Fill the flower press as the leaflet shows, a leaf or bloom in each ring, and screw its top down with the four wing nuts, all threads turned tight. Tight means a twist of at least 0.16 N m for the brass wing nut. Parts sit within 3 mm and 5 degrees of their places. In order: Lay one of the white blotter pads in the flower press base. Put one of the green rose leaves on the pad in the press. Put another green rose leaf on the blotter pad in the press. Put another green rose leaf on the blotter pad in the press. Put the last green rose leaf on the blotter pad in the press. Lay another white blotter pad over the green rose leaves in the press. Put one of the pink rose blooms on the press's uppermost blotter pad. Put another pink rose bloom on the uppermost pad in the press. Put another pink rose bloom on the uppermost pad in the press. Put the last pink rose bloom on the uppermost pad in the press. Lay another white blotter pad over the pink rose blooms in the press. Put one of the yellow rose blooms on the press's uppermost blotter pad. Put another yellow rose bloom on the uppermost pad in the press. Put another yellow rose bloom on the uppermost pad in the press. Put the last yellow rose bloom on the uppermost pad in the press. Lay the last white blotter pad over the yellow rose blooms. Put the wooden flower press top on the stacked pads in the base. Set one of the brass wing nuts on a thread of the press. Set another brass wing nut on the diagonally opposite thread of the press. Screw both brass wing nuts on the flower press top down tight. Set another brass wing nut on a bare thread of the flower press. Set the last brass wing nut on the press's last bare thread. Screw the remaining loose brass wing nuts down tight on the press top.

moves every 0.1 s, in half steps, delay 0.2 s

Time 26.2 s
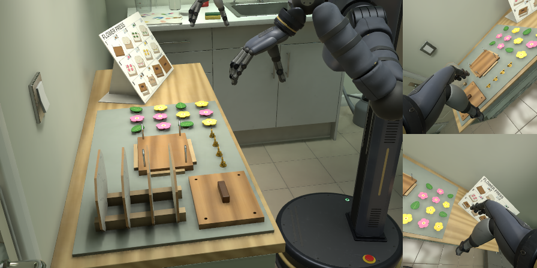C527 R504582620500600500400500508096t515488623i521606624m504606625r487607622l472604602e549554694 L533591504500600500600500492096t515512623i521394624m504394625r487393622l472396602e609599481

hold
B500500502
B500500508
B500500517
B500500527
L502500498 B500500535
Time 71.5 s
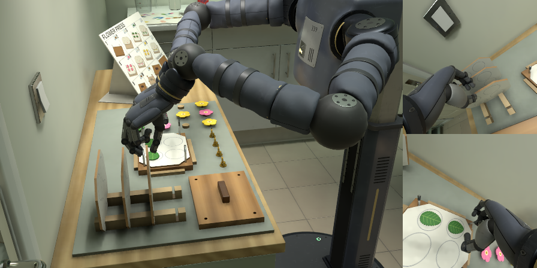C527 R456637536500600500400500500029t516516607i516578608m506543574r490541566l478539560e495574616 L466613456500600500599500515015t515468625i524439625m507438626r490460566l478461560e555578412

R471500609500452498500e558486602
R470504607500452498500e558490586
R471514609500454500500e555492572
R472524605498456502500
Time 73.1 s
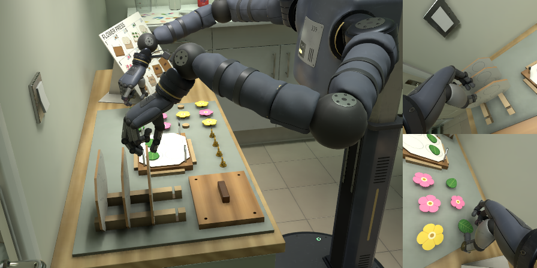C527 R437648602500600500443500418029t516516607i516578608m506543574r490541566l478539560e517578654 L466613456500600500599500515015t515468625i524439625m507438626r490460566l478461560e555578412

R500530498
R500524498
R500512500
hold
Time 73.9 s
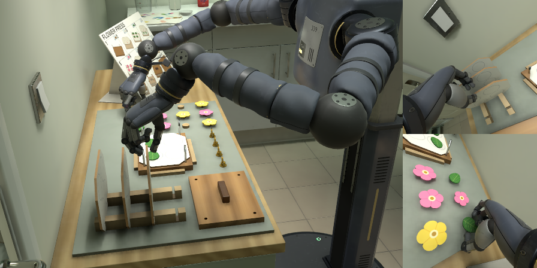C527 R437655602500600500444500417029t516516607i516577608m506543574r490541566l478539560e516581653 L466613456500600500599500515015t515468625i524439625m507438626r490460566l478461560e555578412

Rt500504500i500495500
Ri500495500
Ri500495500
Rt500498499i500498499
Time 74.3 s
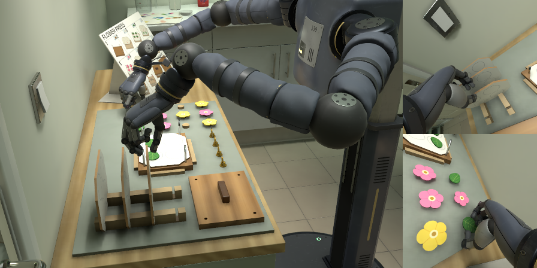C527 R437655602500600500444500417020t516522607i517571608m506543574r490541566l478539560e516581653 L466613456500600500599500515015t515468625i524439625m507438626r490460566l478461560e555578412

Rt500500498i500498498m500500498r500500498l501500498
Rt500501499m500500497r500500497
Rt501504499i501497499m500500497l501500497
R502498498m500500497r500500497
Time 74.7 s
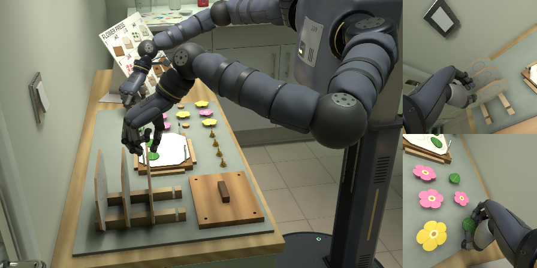C527 R437655602500600500444500417021t516520606i517569607m506543573r490541565l479539559e516581653 L466613456500600500599500515015t515468625i524439625m507438626r490460566l478461560e555578412

R504488494500502500500t500502500r500501498l500501498
R507476486500504500500t499502499i500496499m500501498e498480504
R516468463500510500500e502470508
R525460437500516500500e500466506
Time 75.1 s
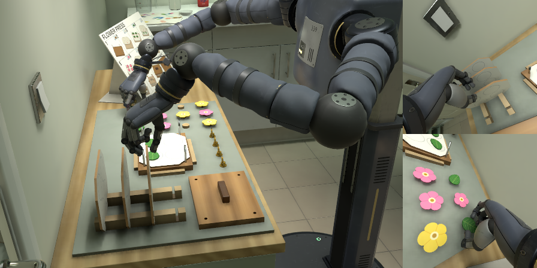C527 R437653601500600500443500418020t517521607i517570608m506543569r490541561l479540556e517580653 L466613456500600500599500515015t515468625i524439625m507438626r490460566l478461560e555578412

R535452418500520500500e494462500
R538446410500524500500
R542450404500526500500
R544456400500526500500
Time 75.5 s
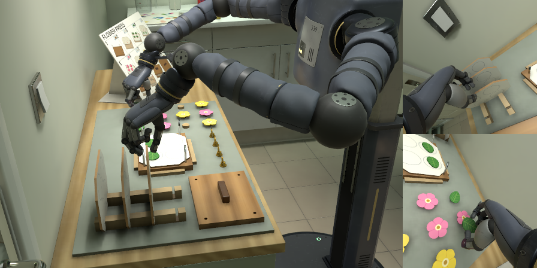C527 R443643587500600501433501426020t517522607i517570608m506544569r490541561l479540555e516573654 L466613456500600500599500515015t515468625i524439625m507438626r490460566l478461560e555578412

R544468398500526498500
R542476396498528498500
R544492394498530500500
R546504394500528500500e447508422
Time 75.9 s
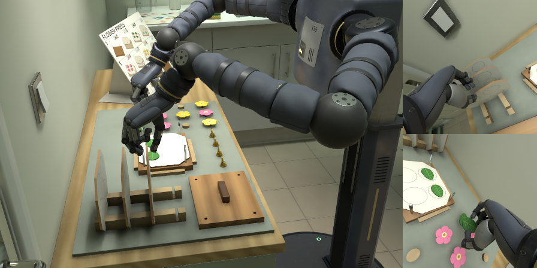C527 R455634562500600501418501443020t517522607i517570608m506544569r490541561l479540555e509568646 L466613456500600500599500515015t515468625i524439625m507438626r490460566l478461560e555578412

R546514394500528500500e446514410
R546522396500528500500e450522398
R546532398500528500500
R542536400500528500500
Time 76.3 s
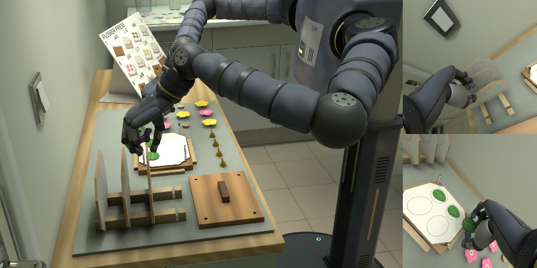C527 R464636541500600500409500459020t517522607i517570608m506544569r490541561l479540555e501570633 L466613456500600500599500515015t515468625i524439625m507438626r490460566l478461560e555578412

R540538406500524500500
R537536418500522500500e488532396
R529528439500516500500
R518518461500510500500
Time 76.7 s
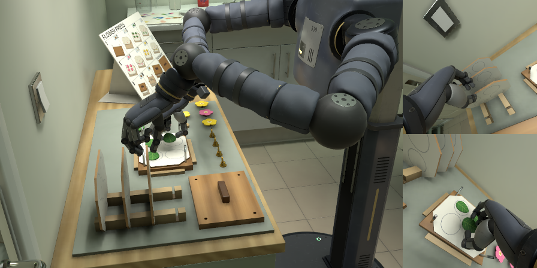C527 R473644520501600501402501478020t517522607i517570608m506544569r490541561l479540555e493579608 L466613456500600500599500515015t515468625i524439625m507438626r490460566l478461560e555578412

R509508482
hold
hold
hold
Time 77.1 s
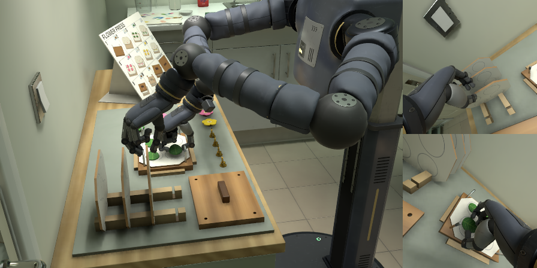C527 R477648513501600500401501485020t517522607i517570608m506544569r490541561l479540555e493582596 L466613456500600500599500515015t515468625i524439625m507438626r490460566l478461560e555578412

R498508502500504502500
R496516502500506502500
R498516502
R500512502
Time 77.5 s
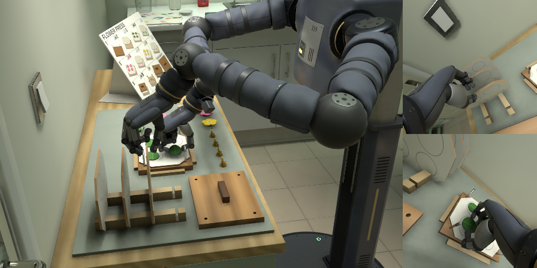C527 R477649513500600501401500487020t517522607i517570608m506544569r490541561l479540555e494584595 L466613456500600500599500515015t515468625i524439625m507438626r490460566l478461560e555578412

hold
R500502500
hold
hold
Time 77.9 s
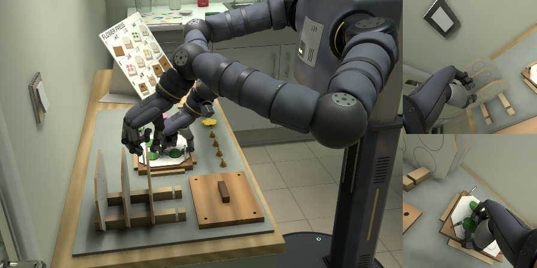C527 R477651513500600500401500487020t517522607i517570608m506544569r490541561l479540555e494585595 L466613456500600500599500515015t515468625i524439625m507438626r490460566l478461560e555578412

Rt500501499
Rt500501500i500499500
Rt500499500i500501500
Rt500498500i500502500
Rt499496500i500504500
Rt499495500i499507499m500500502r500500501l500500501
Rm500499504r500500502l500500502
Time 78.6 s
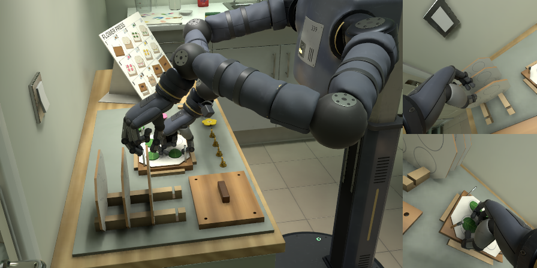C527 R477651513500600500401500487022t517521607i517571608m506544569r490541561l479540555e494585595 L466613456500600500599500515015t515468625i524439625m507438626r490460566l478461560e555578412

Rl500499503
R500498502m500500503r500500502
R496488504500502500500r500500502
R493476512500506500500l501500501
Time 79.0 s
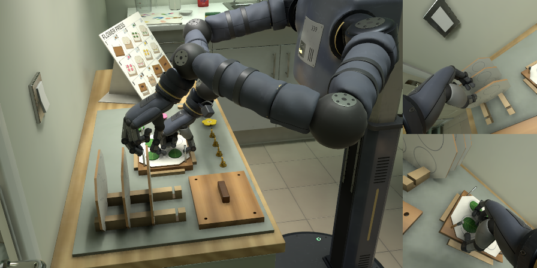C527 R477651513500600500401500487030t516516607i516578607m506543572r490541563l478539558e494585595 L466613456500600500599500515015t515468625i524439625m507438626r490460566l478461560e555578412

R479464533500512500500m500500501r500500502e495472528
R466454553500520500500r500499501
R455448572500526500500r500499501
R448448586500530500500
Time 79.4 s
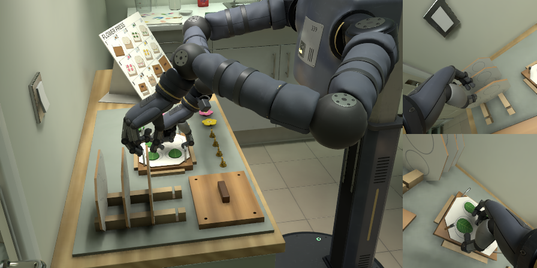C527 R474646516500600500400500492030t516516607i516578607m506544574r490541565l479539559e493582598 L466613456500600500599500515015t515468625i524439625m507438626r490460566l478461560e555578412

R440462595500534500500e507474560
R438484597500536500500e510486558
R438512597500536498500e512500548
R440534595500536500500
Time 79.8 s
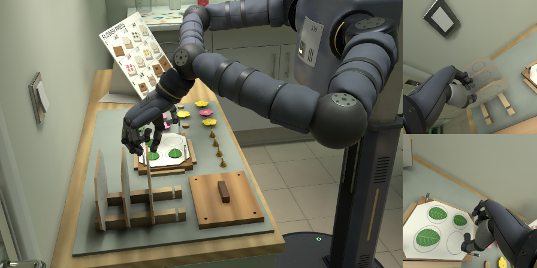C527 R461636537500600500402500518030t516516607i516578607m506544574r490540566l479539559e494575614 L466613456500600500599500515015t515468625i524439625m507438626r490460566l478461560e555578412

R446546588500532500500
R453550576502528500500
R464540556502520502500
R477528535500514502500
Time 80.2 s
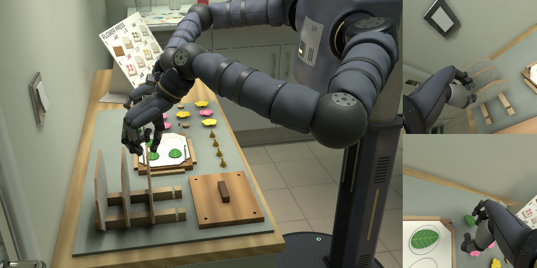C527 R449642555501600500409501540030t516516607i516578607m506544574r490540566l479539559e496578621 L466613456500600500599500515015t515468625i524439625m507438626r490460566l478461560e555578412

R491512518
hold
hold
R500500498
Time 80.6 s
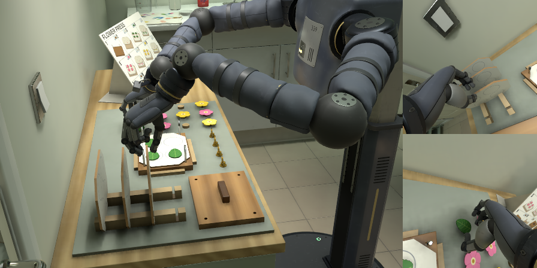C527 R443648564500600500414500551030t516516607i516578607m506544574r490540566l479539559e498581623 L466613456500600500599500515015t515468625i524439625m507438626r490460566l478461560e555578412

L500502500
R500500500 L500510500
R500502500 L502520500
R500514500e498500494 L502524500
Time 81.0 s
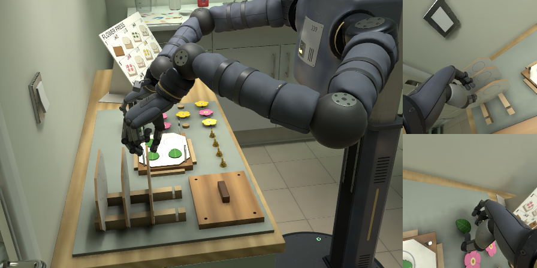C527 R443648564500600500414500550030t516516607i516578607m506544574r490540566l479539559e498581623 L466613456500600500599500515015t515468625i524439625m507438626r490460566l478461560e555578412

R500528500 L500524500
R500528498 L498522500
R500522500 L500518500
R500512502 L502510500
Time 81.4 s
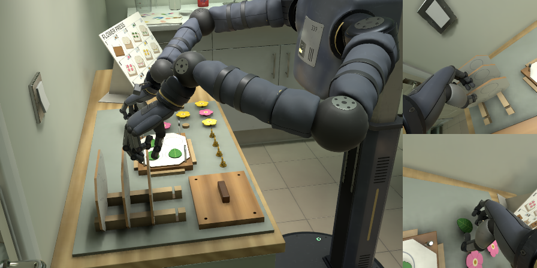C527 R443651564500600500414500550030t516516607i516578607m506544574r490540566l479539559e498582622 L466618456500600500599500515015t515468625i524439625m507438626r490460566l478461560e556580412

hold
hold
hold
Rt501503499i501496500 Lt500496500i500503501m500505500
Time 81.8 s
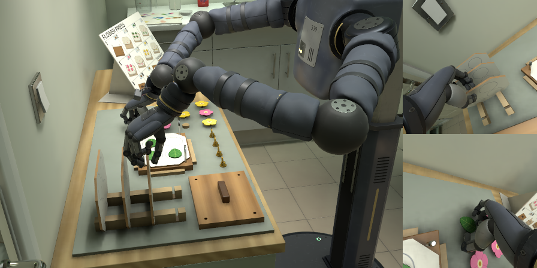C527 R443655564500600500414500550030t516516607i516578607m506544574r490540566l479539559e498584622 L466620456500600500599500515015t515468625i524439625m507438626r490460566l478461560e556581412

R500500500t501505499i501495500 Lt500495500m500506500
Rt501505500 Lt499495500i500505500m500506500
Rt500504500i500495500 Lt499495500i500507500m500506500
Ri500495500 Lt500495500i500506500m500506500
Rt500502500 Lt500499499i500505499m500502499
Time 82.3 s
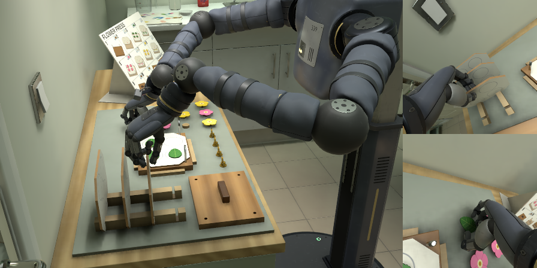C527 R443655564500600500414500550023t517520606i517573607m506544574r490540566l479539559e498584622 L466620456500600500599500515006t515464625i524442626m507444626r490460566l478461560e556581412

Rt500498500i500499500 Lt501493498i499502499m499503498r500500499l500500499
Rt500500499i500498499m500500498r500500498l500500499 Lt501488496i499503498m499504497r500500497l501500497
Rm500500497r500500497l500500498 L500498500t502484495i498504498m499506497
Rt500502500i500497500m500500497r500500497l500500497 L500484502t501486495i499506498r500500497l501499497
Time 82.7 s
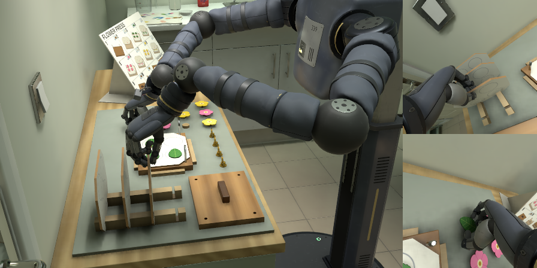C527 R443655564500600500414500550021t516521606i517570608m506544574r490540566l479539559e498584622 L466620456500600500599500515002t515463625i524446626m506446626r490460566l478461559e556581412

R502498500m500500497r500500497 L500470502i499507497m499508496r500500497l501499497
R502488498500494500500m500500497r500501498l500501498 L502458502498502500500
R504480496500486500500 L508450504496506498500r500500497l500500498
R510474492500468500500r500501499 L528456509488518497500
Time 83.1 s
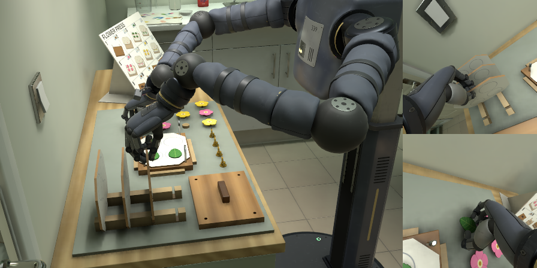C527 R443655563500600500414500550021t517521607i517570608m506544571r490540563l479539556e498584622 L466617456499600500599501515000t515461624i524446626m506446626r490460562l479460556e556580412

R515470485500448500500 L551468518480530497500i498506498m500507497r500499497l500500498
R519466481500434500500e514468545 L563478523476538497500e521476487
R521464479500428498500e516464545 L565484523474542497500
R521462479500426498500e520466547 L551490516478534497500r500499498l500499499
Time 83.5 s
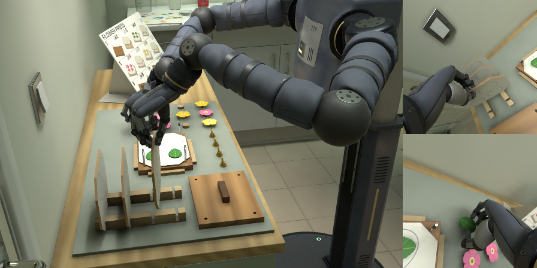C527 R446648561500600500402500522020t517521607i517570608m506544569r490541561l478540555e500578630 L474607459500599489600499498000t515461624i524446625m506446626r490460558l479460553e558574410

R521462477498424500500e520468541 L532496511486520497500
R519464477498424500500 L514498505494510496500
R519468479500426498500 L504500502t501486495r500498499l500499499
R521472479500426498500
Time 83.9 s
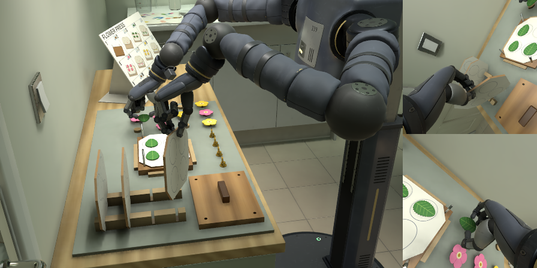C527 R450640556500600501406500465020t517521607i517570608m506544569r490541561l478540555e504571638 L483605462498597475597496477000t515461624i524446625m506446626r490459557l478459552e561572409

R521476477498424500500 L500500500
R519484477498426500500
R517492479498428498500
R519498479500428498500
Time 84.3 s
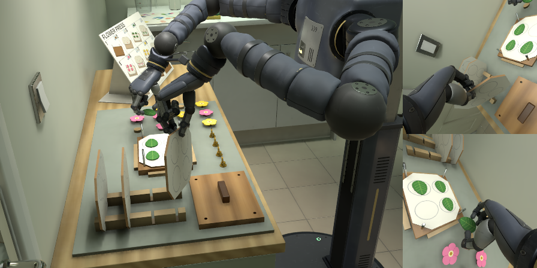C527 R455634551499600501441500420020t517521607i517570608m506544569r490541561l478540555e505568640 L484605462499597475597495477000t515461624i524446625m506446626r490457556l478458551e561572409

R521500477500426500500
R521502477500424500500
R521502477500422498500e476522451
R521506477500424498500
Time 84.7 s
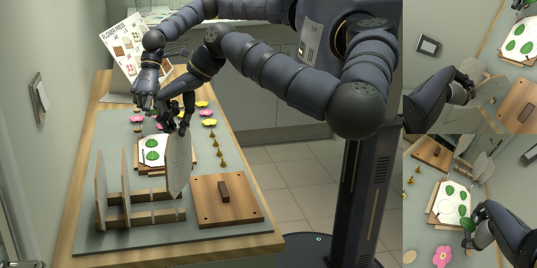C527 R460634547500600501492501400020t517521607i517570608m506544569r490541561l478540555e502574634 L484605462499597475597495477000t515461624i524446625m506446626r490457556l478458551e561572409

R521510477498424500500
R521518479500424500500
R519520479500424500500e477512423
R521524477500426500500e481508421
